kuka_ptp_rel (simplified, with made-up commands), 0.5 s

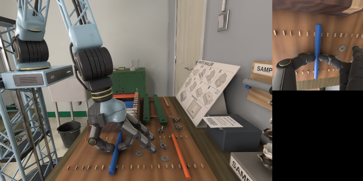R joints 42 43 -3 111 22 20 -60, 538 -429 20, 15 -1 -99, 99 -7 15, 8, tips 0 -18 158, 30 114 166, 0 13 160, -30 114 165. Torso joints 565. Camera 595 -820 322, 3 96 -27, 100 -4 -5

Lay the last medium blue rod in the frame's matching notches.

PTP_REL {A1 -1.71, A2 -2.49, A3 -1.50, A4 0.91, A5 0.21, A6 1.46, A7 2.59}
GRIP(0.0)
SET_index({index_x 0.0, index_y -9.6, index_z 4.3})
SET_ring({ring_x 0.0, ring_y -8.9, ring_z 4.2})
